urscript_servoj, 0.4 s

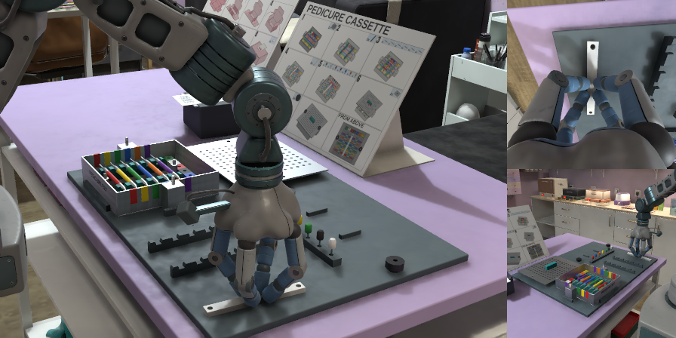R joints 90 -64 23 108 -1 49 -67, 402 -328 32, 1 0 -100, 75 67 1, 13, tips 0 -16 156, 17 0 156, 0 16 156, -17 0 156. Torso joints 553. Base. Camera -19 -1006 544, 48 79 -39, 86 -51 2
servoj([1.5651, -1.1163, 0.3981, 1.8804, -0.0092, 0.8572, -1.1716])
rq_move(234)
set_thumb([0.000, -0.016, 0.156])
set_index([0.017, 0.000, 0.156])
set_middle([0.000, 0.016, 0.156])
set_ring([-0.017, 0.000, 0.156])
set_torso([0.553])
set_base([0.000, 0.000, 0.0000])

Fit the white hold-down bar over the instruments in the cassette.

servoj([1.5411, -1.1287, 0.2960, 1.8839, -0.0060, 0.9586, -1.1381])
rq_move(255)
set_thumb([0.000, 0.003, 0.144])
set_index([-0.012, 0.000, 0.137])
set_middle([0.000, -0.015, 0.135])
set_ring([0.013, 0.000, 0.136])
set_base([0.000, 0.000, 0.0001])
